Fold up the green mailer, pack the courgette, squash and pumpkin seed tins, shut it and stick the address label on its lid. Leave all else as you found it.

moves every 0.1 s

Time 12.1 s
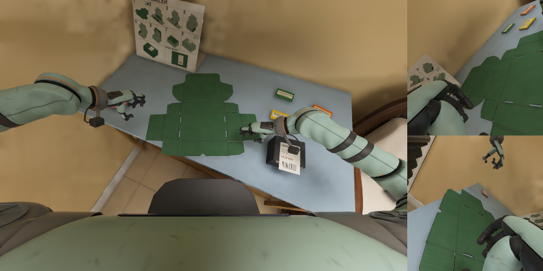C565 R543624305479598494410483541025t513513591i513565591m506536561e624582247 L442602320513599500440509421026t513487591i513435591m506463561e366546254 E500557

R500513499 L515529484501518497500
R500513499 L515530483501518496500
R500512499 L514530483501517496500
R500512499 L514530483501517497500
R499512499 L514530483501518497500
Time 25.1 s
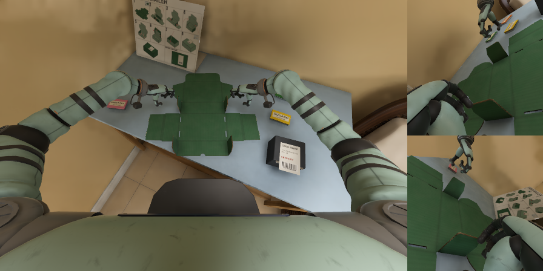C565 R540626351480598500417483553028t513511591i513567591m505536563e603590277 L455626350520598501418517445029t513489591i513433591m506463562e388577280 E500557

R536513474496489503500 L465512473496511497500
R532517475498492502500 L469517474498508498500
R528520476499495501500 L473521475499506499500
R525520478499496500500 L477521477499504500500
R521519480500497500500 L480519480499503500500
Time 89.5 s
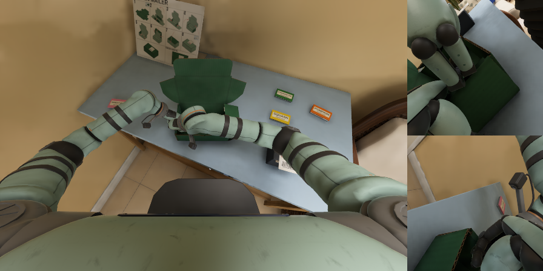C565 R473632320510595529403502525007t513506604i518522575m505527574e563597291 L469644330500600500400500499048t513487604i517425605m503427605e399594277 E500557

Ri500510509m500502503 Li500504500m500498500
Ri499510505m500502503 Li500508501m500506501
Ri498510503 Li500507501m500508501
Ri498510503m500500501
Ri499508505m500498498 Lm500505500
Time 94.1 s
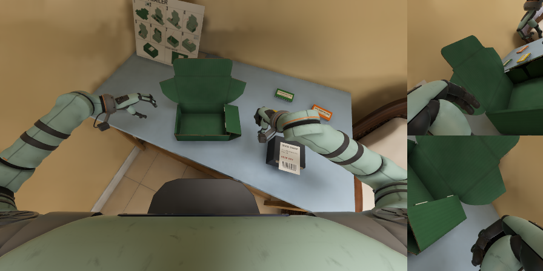C565 R550614316499600508481492598008t513507604i516527578m505529577e619587254 L447610328543590508431538439046t512490604i518431605m503431605e375583249 E500557

R498499505503483504500t500503500i501535526m499538528 L517503501501513509500
R498499505503483504500i501533515m499526515 L517502501501513508500
R498499504504482505500i500516503m500513503 L516501500502513508500
R497498504504482505500m500506501 L516501500502513509500
R497498505504483504500 L517502500501513509500
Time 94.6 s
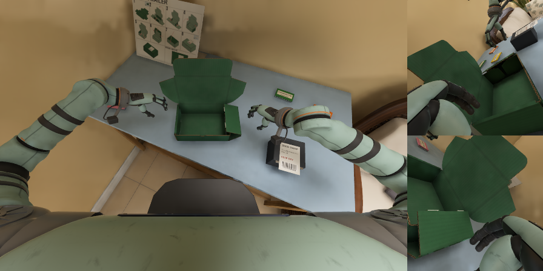C565 R548614319488599511451484586045t513510604i518568605m504567605e625580250 L455612329528596501413526459046t512490604i518431605m503431605e379582262 E500557

R497498505503483504500 L517502500501513508500
R498499505503482505500 L516502500502512508500
R498499505504482505500 L516502500502512509500
R497498505504483505500 L516503500502513509500
R497498505503483504500 L516504500502513508500
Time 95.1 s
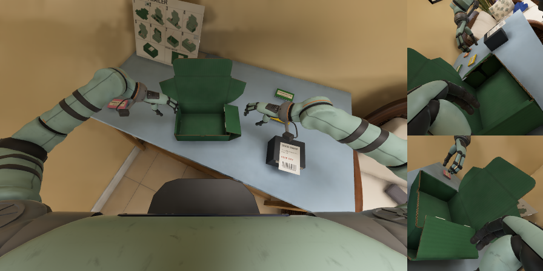C565 R546614322476596512428474564046t513510604i518568605m504568605e627572253 L464614329512599499402511483046t512490604i518431605m503431605e386581275 E500557

R497498505503483504500 L514506500502513508500
R497498505504483504500 L513509500501512508500
R497499505504482504500 L511519499501508507500
R496499504503482504500 L508529499501504505500
R496500504503483505500 L504533499500501503500
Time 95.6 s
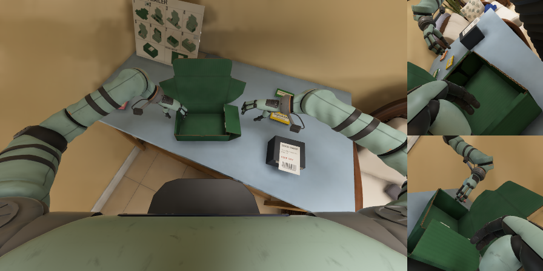C565 R544614326466594508413465536046t513510604i518568605m504568605e624575258 L470624329498600500400498501046t512490604i518431605m503431605e394583283 E500557

R496500504504483505500 L501532499500500502500
R496500504504483504500 L501529499501500502500
R495503504503483504500 L502525499
R493513504503488508500 L501520499
R491522503502493512500 L501516499500499501500
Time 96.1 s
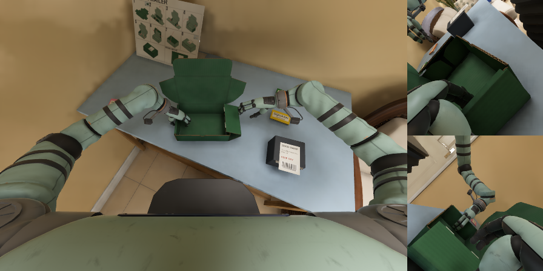C565 R542618328454589503411454506046t513510604i518568605m504568605e616584264 L471640329496600500400496501046t512490604i518431605m503431605e399590281 E500557

R492527499501497512500 L501512498e507509497
R494526497501500511500 L501508498
R496515497501501507500 L500505499
hold
Li500498501m500498501
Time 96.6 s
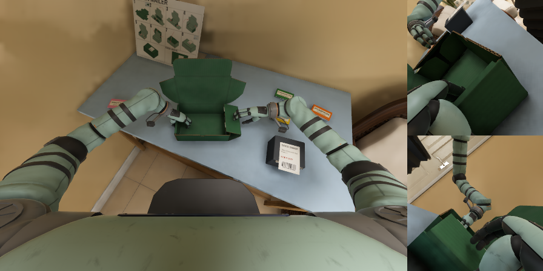C565 R538628328440580503420440503046t513510604i518568605m504568605e609595263 L472644330496600500400496500045t512490604i518433605m503433605e401593280 E500557

L499504499t501500500
R500499500
Li500497501m500497501
R497500500
R491501500500500501500
R486501500 Lt500500501i500496500m500497501
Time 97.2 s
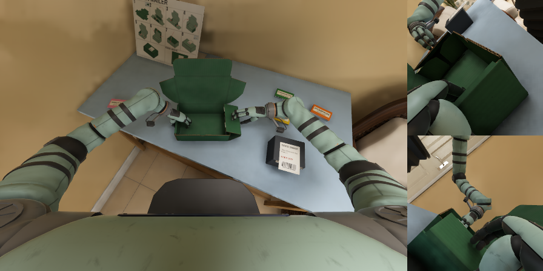C565 R536628329440580503420440503046t513510604i518568605m504568605e608596263 L472643330496600500400496500045t513490604i518433606m503432605e401593280 E500557

R484499500500500499500
R483497500500500498500
R481496500500500497500 Li500495500m500497501
R481497500500500494500 Lm500496501
R483499500500500490500
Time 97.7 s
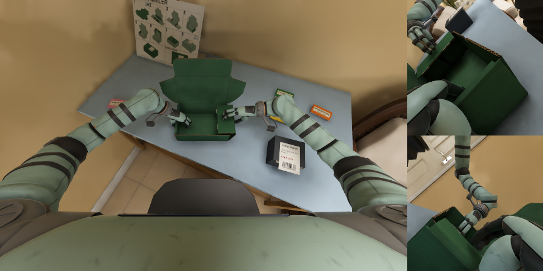C565 R526628329446584502416446503047t512509604i518568605m504568605e605596266 L472643330496600500400496500046t513490605i518432605m504432605e401593280 E500557

R487501500499500486500 Lt499500499
R492502500499500483500t500502500 Li500495500
R495502500499500482500e503478521
R495502500499500482500
R496505500499500482500t501502500 Lt500499500
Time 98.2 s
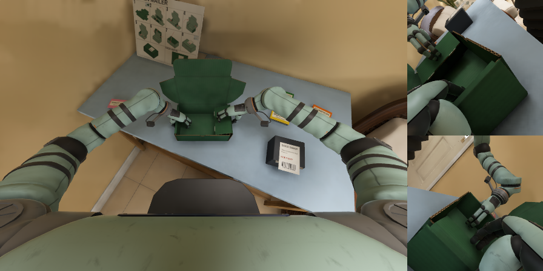C565 R523631329476597501403476504047t512509604i518568605m504569605e606587277 L471644330496600500400496500046t512490604i518432605m504431605e401593280 E500557

R497508500499500482500t501502500 Li500494500
R499507500500500486500
Rt500502500
Rt499500500
Rt500499500 Lt501500500
Rt500499500
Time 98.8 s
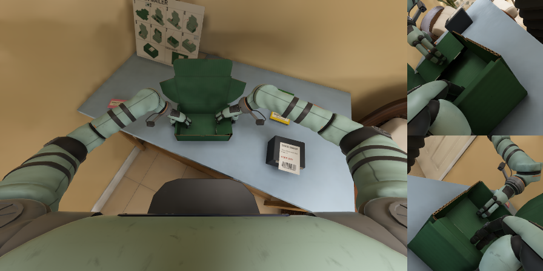C565 R523633329492600501400492504046t513511604i518569605m504569605e604583282 L472644330496600500400496500046t512490604i518431605m504431605e401593280 E500557

R500500500500498499500t500505500m500500501
R499501502500497497500m500500501 L500503499
R499501502499497496500m499500500
Rt500507499i500495500m500497499 L500503500i499495501
R501500500t501523495i500484498m500491498 Lm499496502
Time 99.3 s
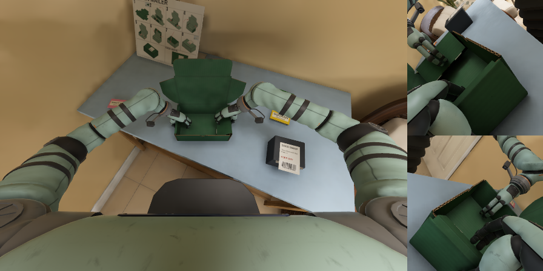C565 R523634329496600500400496500043t513513604i518568605m503569605e602582285 L472643330496600500400496500046t513490604i518431605m504431605e401593280 E500557

R502502500500500499500t503538486i499474493m501486496
R502504500500500498500t504537483i499475492m500487496
R501504500500500497500t505537481i499480493m500487497 Lt499500500i500495500
R499504499t505532483i500488496m500490498 L500503499500500501500
R498505499500500498500t504530485i500488496m500492499 Li500496500
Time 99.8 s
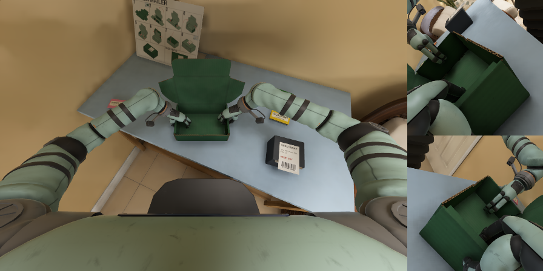C565 R525636330499600500400499501004t513532601i516547602m504550601e602582285 L471643330496600500400496500047t513491604i517430606m503432606e400593280 E500557

R499507499i501486494
R501508499t504529484i501485493 Lm500495501
R502510499t505529483
R502511499 Lt501498500i501496499m501499500
R503510498t504528483i493486494 Lt501494500i500500499m501502500
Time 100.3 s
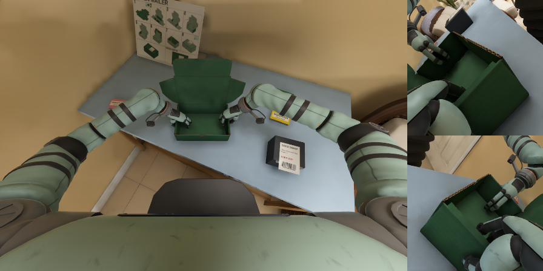C565 R526637330500600500400500501003t514533601i525548602m503549602e603582285 L472643330496600500400496500048t512490604i517429606m503431605e401593280 E500557

R504511497 Lt501492500i500502500m500504500
R503511498 Li500504500
Rt504525485i496482491
R502509499 Li500503500
Lt500499500i501500500
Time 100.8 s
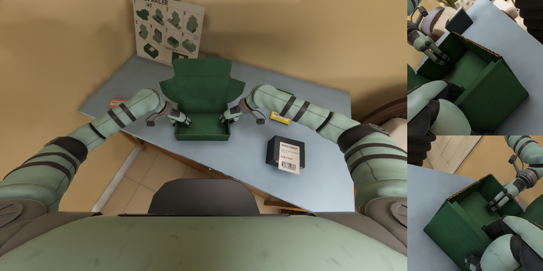C565 R527638330500600500400500501003t513536600i518551603m503552602e603582284 L472644330497600500400497500040t513484604i517431605m503432605e401593281 E500557

Lt500501500i500498500
Rt504520490i499485494m501496499 L498493500500500501500t500502500m501502500
Rt503513495i499490497m501498500 L495476500500500499500t500502500i500498500
Rt502506498i500494498m500500501 L499463499t500505500i500502500m500498500
Rt501502500i500496499m500501501 L507460495i500502500
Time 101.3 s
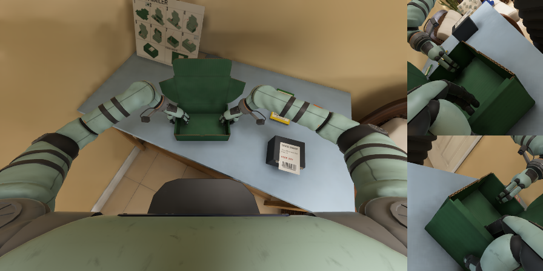C565 R527639330500600500400500501005t513535601i518552604m504553604e603583284 L471632329498600500400498500043t513488604i518430605m503433605e398589281 E500557

Rt500500501i500498499m500501500 L515463490500500501500
Rt500499501i500499500m500501500 L523467486500500503500m500499500
Rt500502500i500496500m500498500 L521476488
Rt500502500i500497500 L510489494
Rt500501500m500499501 L502497497
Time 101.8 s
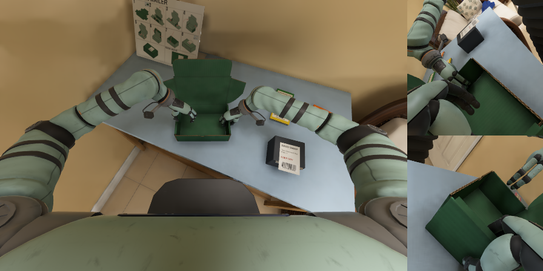C565 R527640329501600500400501501007t513533602i518552604m504553604e602583283 L479621325495600500400495500046t513490604i518431605m503432605e398582286 E500557

Rt500502500
hold
Ri500498500m500499500
L503499499501500501500t500497500i500503500m500503500
L519498496505496501500t500491500i500508500m500508500
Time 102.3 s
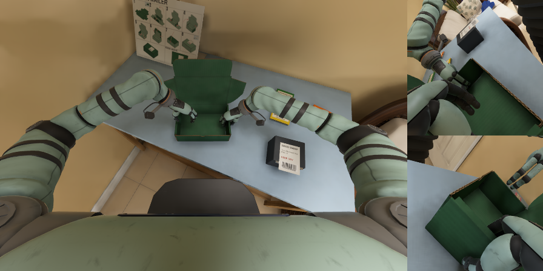C565 R527640329501600500400501501007t513533603i518552605m504553605e603583283 L480621324494600502400494499043t513488604i518433605m503433605e398582287 E500557

L535498493509493502500t500488500i500512500m500512500e521511508
L542497491511492502500t500489500i500512500m500512500e528513510
Rt500503499 L543497491512491502500t500491500i500505500m500505500e532513510
L543497491512491502500t500497500i500505500m500505500e536512509
L542497492511492501500t500497500e539512508
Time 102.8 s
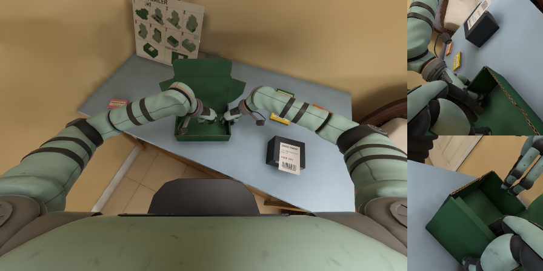C565 R527640329501600500400501501007t513533603i518552605m504553605e603583283 L503620321488597520402492482017t513476604i518445605m503446606e414588292 E500557

L542499493510493501500t500498499i500504499m500502499
L540502494508494501500t501487496i500509497m500505498
L535503497t500499500i500502500m500501500
Ri500497499 L527503498t501493498i500505499m500503499
L514502499t501488495i499508497m500504498
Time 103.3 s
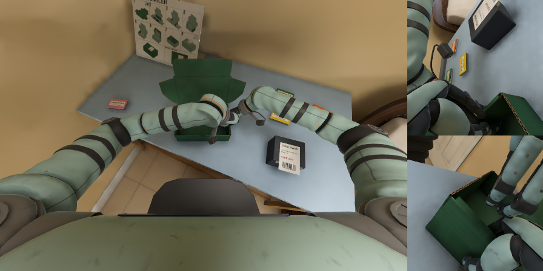C565 R527640329501600500400501501007t513533603i518552605m504553605e602583283 L522621319485595528404493475004t513468603i518453604m503450604e433592294 E500557

L504500499t499504502i500497501m500498501
Lt499508503
hold
hold
Li500499500
Lt500501500
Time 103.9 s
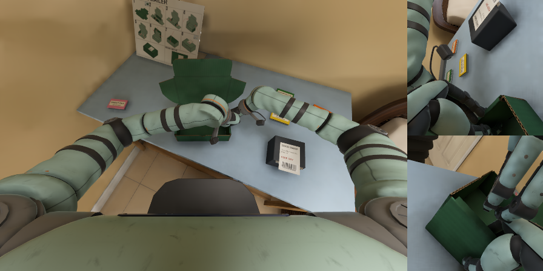C565 R527640329501600500400501501007t513533603i518552605m504553605e603583283 L522621319486595528404493475012t513473604i518448605m503448605e435592294 E500557

L498499500
hold
L499498499
hold
hold
Lt500514500i499516494m501515492
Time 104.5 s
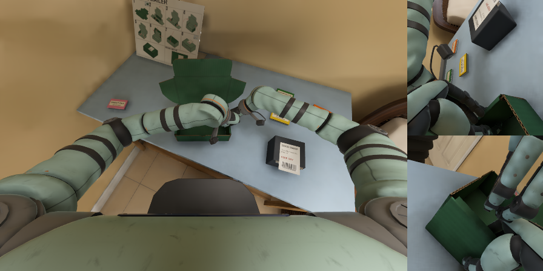C565 R527640329501600500400501501007t513533603i518552605m504553605e603583283 L522621319486595528404493475013t513473604i518448605m503448605e434592294 E500557

Lt500521500i499519492m501519489
Li500516492m501518488
Li500508494m500512489
Li500504495m500507491
Li499503495m500504492
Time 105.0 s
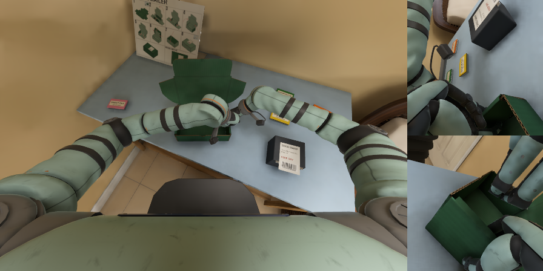C565 R527640329501600500400501501007t513533603i518552605m504553605e603583283 L522621319486595528404493475011t513494604i517469594m504471588e434592294 E500557

Li500503495m500502493
Li500503494m500501493
Li500502494m500500493
Li500502494m500500493
Li500502494m500499495
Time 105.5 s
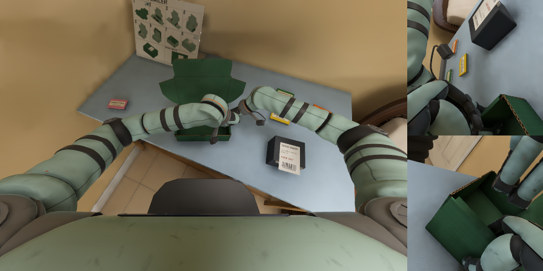C565 R527640329501600500400501501007t513533603i518552605m504553605e603583283 L522621319486595528404493475009t513495604i516473584m504473576e434592294 E500557

Li500501494
L500500499i500501494
L502509499i500500494
L504517498501499500500
L504519498501499498500
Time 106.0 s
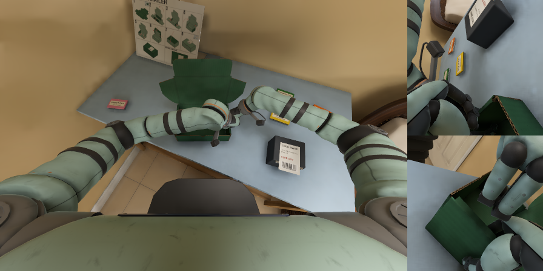C565 R527640329501600500400501501007t513533603i518552605m504553605e603583283 L523627319486595528404493474009t513494604i516474576m504472575e435594293 E500557

L503517498501500497500
L500512499
R499500499 L498508499500500500500
R499502499 L497507499i500500502
R499502499 L497508499i500499505
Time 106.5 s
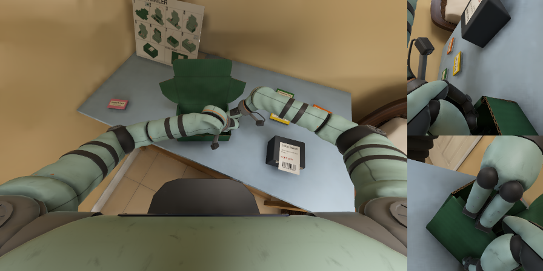C565 R527640329501600500400501501007t513533603i518552605m504553605e602583283 L524632319488595529404496474008t513494604i516476573m504472574e435597291 E500557

R500502499 L497508499500500500500i499497507
R500503500 L496508499i500495509m501500501
R499503500 L495508499501500500500i500493510
R499503500t501503499m500500501 Li501491511
R500503500 L496508500i501490509
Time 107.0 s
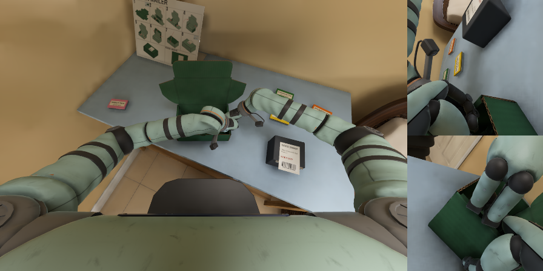C565 R527642330501600500400501501007t513533603i518552605m503553605e602584283 L523632320490595529404497474009t513494604i515474577m505472575e434597291 E500557

R500502500 L497509500500500501500i502491507
Rm500498499 Li503492505m499500500
Li503494504
Li502496504
Li500498505
Rt501502500i500498500 Li498499506
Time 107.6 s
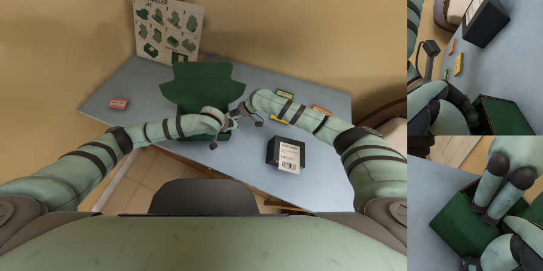C565 R527643330501600500400501501007t513533603i518552605m503552605e602585283 L523632320490595529403498474009t513494604i519474575m504472575e433597291 E500557

Rt500501500i500499500m500499500 Li497501505
Rt500499500i500501500m500501500 Li497500505
Rt500499500i500501500m500502500 Li497499506
Rt500498500i500502500m500502500 Li498496506m501500499
Rt500497500i500503500m500503500 Li500493506
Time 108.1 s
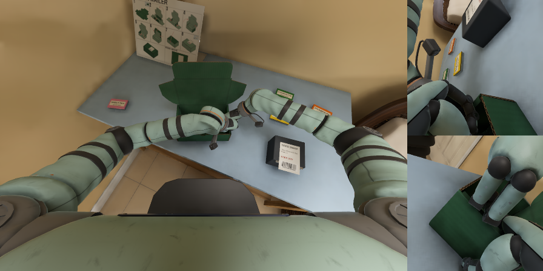C565 R527643329501600500400501501010t513531603i518554605m503554605e602585283 L523632320490595529404498474007t513494604i513477576m505472575e434597290 E500557

Rt500493500i500506500m500506500 Li503491504
Rt500486501i500512500m500511500 Li505491502
Rt500483501i500513500m500512500 Li504491502
Rt500486501 Li503491506
Rt500491501 Li501493511
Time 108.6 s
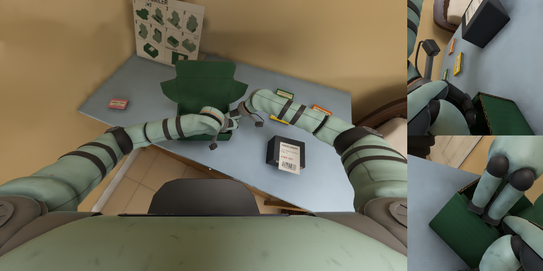C565 R527643330501600500400501501042t513513604i518568605m503567605e602585283 L523632319490595529403498474010t513494604i518471573m505472574e433597291 E500557

Li501497509
Rt500498500m500502500 L498507502i499500506
Li497504503m499500501
Li496505501
Li496503502
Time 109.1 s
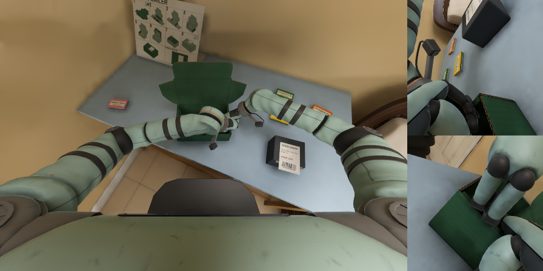C565 R527643330501600500400501501046t513510604i518569605m503569605e602585283 L523632320490595529404498474007t513494604i516477575m505472575e433597290 E500557

Li496499503
R499498499 Li499495503m501499501
R499497499 Li502491503m501499502
R501491499 Li505491503m501499503
R502484500500499500500 L498504499501500500500i505491502m501499503
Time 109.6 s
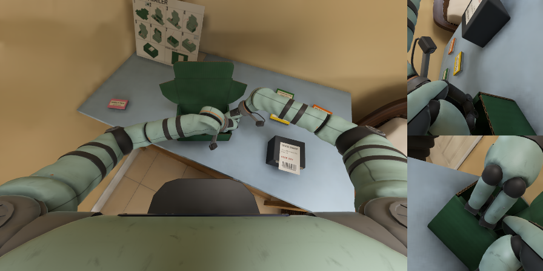C565 R528640329501600500400501500046t513510604i518569605m503569605e603584283 L523632319490595529404498474009t513494604i516474573m505472576e433597290 E500557

R503473500 L497494500502500494500i504491505m500500501
R503464500 L494482501504500489500i502492509m500500499
R502460500500501500500 L486474500504500491500i500501505m499501498
R502461498500504500500 L476474498501500495500i498506499
R505472496500510500500 L465477497498501499500i498507496
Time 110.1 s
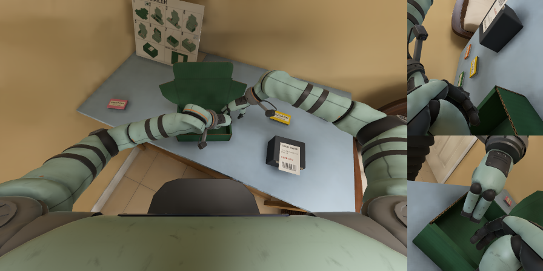C565 R529622329501600500400501505046t513510604i518569605m503569605e608573284 L515622319503595532404512474011t513495604i517471579m505472575e423597288 E500557

R508486496500515501500 L457480498495502500500
R509493496501517501500 L452484497492504500500i499502498
R510495496501518500500 L450488496489505499500
R510495495501518500500 L448490497488506499500
R510496495501518501500 L449490499488505498500
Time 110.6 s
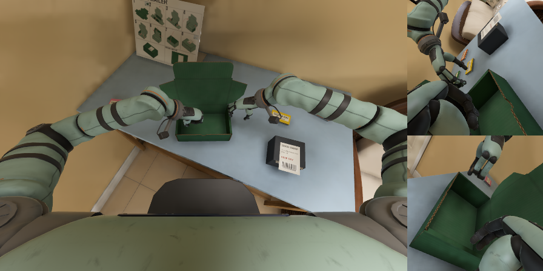C565 R535618327500600502407499538046t513510604i518569605m503569605e616569277 L489615317506599516402509481009t513494604i516474576m505472575e397584285 E500557

R511496495501518501500 L454491502490498495500
R511497495501518501500 L459493504493491491500e467490470
R511497495501518501500 L462494506495488489500e472495466
R511497495500518500500 L463495508496487489500
R511496495500518500500 L464495509496487489500
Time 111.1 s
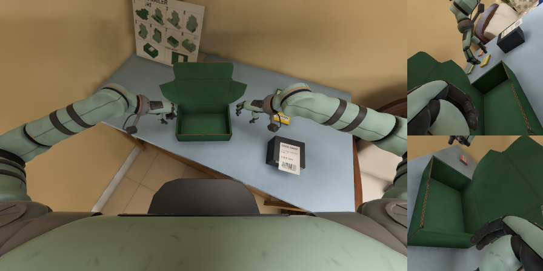C565 R541617325499600503426497567046t513510604i518569605m503569605e621568270 L468612321523597507411524462009t513494604i516474576m505472575e379576269 E500557

R511497495501518500500 L464496509496487489500
R511497495501518500500 L465496510496486489500
R511497495501518501500 L465496510496486488500
R512497495501518501500 L465496509496487488500
R511497495501518500500 L467496508496488489500
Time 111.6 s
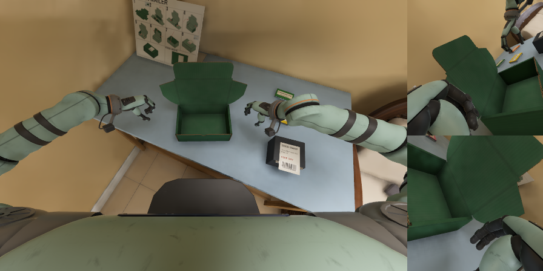C565 R548616323499600505453495588046t513510604i518569605m503569605e624569264 L449610327542590508430538439009t513494604i516474576m505472575e371572253 E500557

R511497495501518500500 L480497505498492494500
R511497495501518500500
R512496495501518500500 L500499500
R510496495501517501500
R506497497501511500500
